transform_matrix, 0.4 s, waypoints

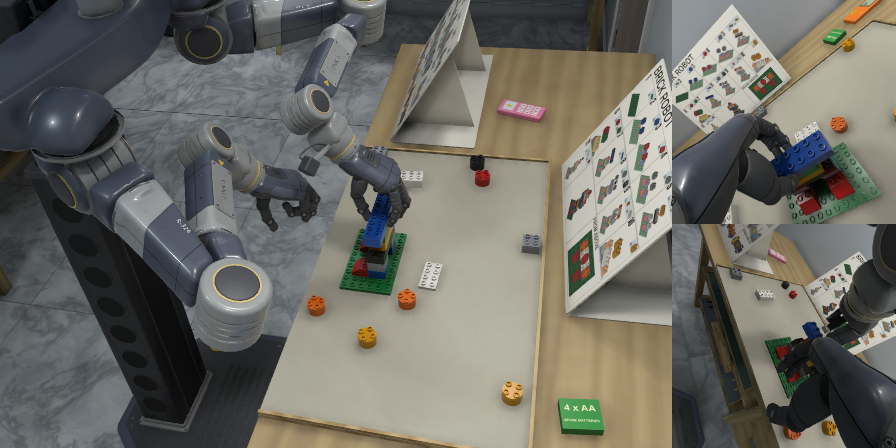R 274 -4 137, 0 0 -100, 77 64 0, 43, tips 15 18 124, 24 75 125, 6 76 125, -10 41 66, -22 39 59. L 433 36 128, 1 0 -100, -100 1 -1, 25, tips 14 -26 124, 24 -66 125, 6 -66 124, -10 -43 56, -22 -41 51. Base. Camera 667 -898 976, -24 71 -67, 97 24 -9
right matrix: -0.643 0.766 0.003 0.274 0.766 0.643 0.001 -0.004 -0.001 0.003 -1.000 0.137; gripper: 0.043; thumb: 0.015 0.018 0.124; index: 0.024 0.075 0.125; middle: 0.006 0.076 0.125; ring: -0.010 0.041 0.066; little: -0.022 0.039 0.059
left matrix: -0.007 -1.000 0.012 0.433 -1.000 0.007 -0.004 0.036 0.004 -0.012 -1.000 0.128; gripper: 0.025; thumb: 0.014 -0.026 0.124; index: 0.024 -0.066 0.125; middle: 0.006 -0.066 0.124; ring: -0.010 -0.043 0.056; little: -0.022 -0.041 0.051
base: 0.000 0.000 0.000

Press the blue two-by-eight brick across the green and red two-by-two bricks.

right matrix: -0.643 0.766 0.002 0.276 0.766 0.643 0.001 -0.004 0.000 0.002 -1.000 0.136; ring: -0.010 0.040 0.066
left matrix: -0.009 -1.000 -0.001 0.432 -1.000 0.009 0.002 0.036 -0.002 0.001 -1.000 0.119; gripper: 0.013; index: 0.024 -0.067 0.125; little: -0.021 -0.041 0.051
